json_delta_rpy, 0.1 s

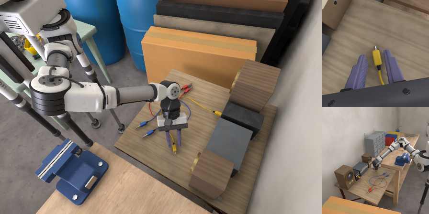R 740 -210 42, 21 -53 -82, -92 -38 1, 30. Camera 810 -495 735, -20 53 -82, 96 27 -6

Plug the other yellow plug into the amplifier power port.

{"arm": {"position": {"x": 0.3, "y": -0.5, "z": -5.5}}}
